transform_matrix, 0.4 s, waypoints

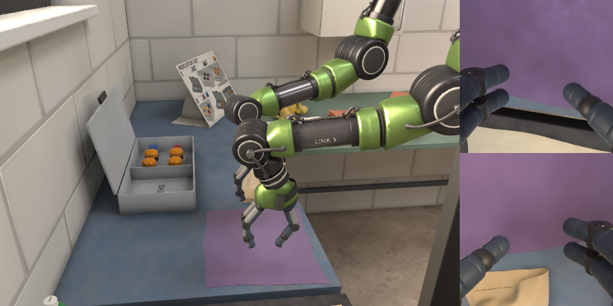R 502 -76 77, 17 -1 -98, 98 -1 17, 45, tips 0 -32 145, 12 30 146, -12 30 147. L 503 115 76, 17 -1 -99, -99 1 -17, 45, tips 0 32 145, 12 -31 147, -12 -31 147. Base. Camera 631 803 594, -7 -91 -41, -100 8 -1
right matrix: 0.016 0.985 0.173 0.502 1.000 -0.014 -0.008 -0.076 -0.005 0.173 -0.985 0.077; gripper: 0.045; thumb: 0.000 -0.032 0.145; index: 0.012 0.030 0.146; middle: -0.012 0.030 0.147
left matrix: -0.012 -0.986 0.168 0.503 -1.000 0.010 -0.012 0.115 0.011 -0.168 -0.986 0.076; gripper: 0.045; thumb: 0.000 0.032 0.145; index: 0.012 -0.031 0.147; middle: -0.012 -0.031 0.147
base: 0.000 0.000 0.000

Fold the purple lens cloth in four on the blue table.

right matrix: 0.016 0.985 0.174 0.501 1.000 -0.016 0.000 -0.083 0.003 0.174 -0.985 0.077; thumb: 0.000 -0.031 0.145; middle: -0.012 0.031 0.147
left matrix: -0.012 -0.985 0.170 0.501 -1.000 0.012 -0.004 0.108 0.002 -0.170 -0.986 0.077; gripper: 0.046; index: 0.012 -0.031 0.146; middle: -0.012 -0.031 0.146
base: 0.001 0.013 0.000
